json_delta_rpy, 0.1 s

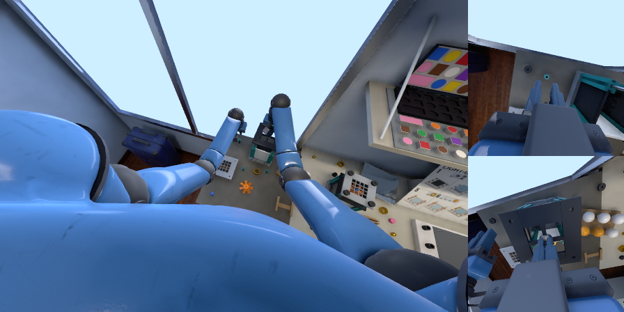R 605 -33 238, 1 0 -100, -13 -99 0, 5. L 641 145 145, 30 -1 -95, -2 -100 0, 21. Base. Camera 89 17 936, 43 12 -89, 28 -96 0

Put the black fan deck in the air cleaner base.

{"right": {"position": {"x": 0.1, "y": -0.7, "z": -3.7}, "grip": 0.00}}
